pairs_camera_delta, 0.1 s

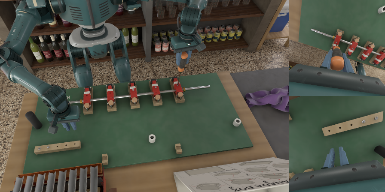R -305 130 870, -1 61 79, -99 10 -8, 16. L 164 -151 900, 0 62 78, -96 21 -17, 29. Base. Camera 1655, 0 -62 -79

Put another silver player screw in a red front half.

R: position x=-48 y=+35 z=-22 rotation rx=+0.0 ry=-9.9 rz=-12.6 | L: position x=+0 y=+3 z=+5 rotation rx=+0.5 ry=+20.1 rz=+24.9 grip=-29 | base forward=+0 left=+0 turn_left=+0.0
